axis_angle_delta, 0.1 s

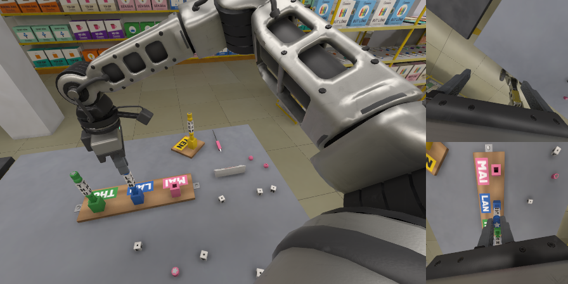R 479 -72 166, 0 0 -100, -97 25 0, 15. L 385 371 202, 0 0 -100, 0 -100 0, 110. Base. Camera 106 -54 501, 59 -48 -65, -63 -78 0

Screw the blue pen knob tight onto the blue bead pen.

right position: 0.0 0.0 0.0; gripper: 3.0
left position: 0.0 0.0 0.0
